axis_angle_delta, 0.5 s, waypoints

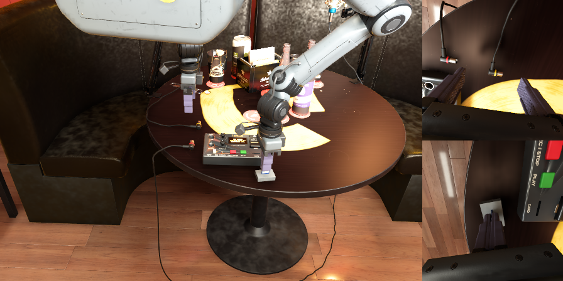R 230 -228 805, 0 0 -100, 92 39 0, 1. L 438 80 875, 0 0 -100, 98 20 0, 94. Camera -668 -276 1510, 80 20 -57, 25 -97 1

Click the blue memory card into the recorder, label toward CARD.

right position: 0.1 0.0 1.7; rotation: 0.28 0.94 -0.20 0.1; gripper: 0.0
left position: 0.0 0.0 0.0
